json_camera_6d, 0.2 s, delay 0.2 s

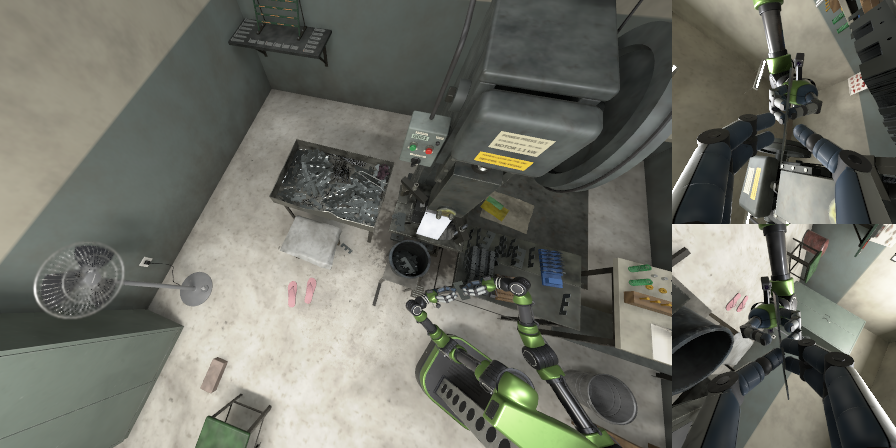R 705 358 1219, -88 36 30, -17 34 -92, 0, tips 0 -8 144, 12 5 145, -12 5 146. L 654 381 1248, 77 -34 -54, 38 -44 81, 20, tips 0 19 146, 12 -18 146, -12 -18 146. Base. Camera 2167, -9 -33 -94
{"right": {"position": [0.705, 0.358, 1.219], "rotation": [0.435, 0.869, 0.237, -0.173, 0.339, -0.925], "gripper": 0.000, "thumb": [0.000, -0.008, 0.144], "index": [0.012, 0.005, 0.145], "middle": [-0.012, 0.005, 0.146]}, "left": {"position": [0.654, 0.381, 1.248], "rotation": [0.521, 0.828, 0.210, 0.376, -0.443, 0.814], "gripper": 0.020, "thumb": [0.000, 0.019, 0.146], "index": [0.012, -0.018, 0.146], "middle": [-0.012, -0.018, 0.146]}, "base": [0.000, 0.000, 0.000]}

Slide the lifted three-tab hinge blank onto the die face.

{"right": {"position": [0.706, 0.358, 1.219], "rotation": [0.435, 0.869, 0.237, -0.173, 0.338, -0.925], "gripper": 0.000, "thumb": [0.000, 0.016, 0.131], "index": [0.012, -0.017, 0.132], "middle": [-0.012, -0.017, 0.134]}, "left": {"position": [0.668, 0.373, 1.238], "rotation": [0.517, 0.828, 0.220, 0.370, -0.447, 0.814], "gripper": 0.006, "thumb": [0.000, 0.011, 0.145], "index": [0.012, -0.012, 0.146], "middle": [-0.012, -0.011, 0.146]}, "base": [0.000, 0.000, 0.000]}
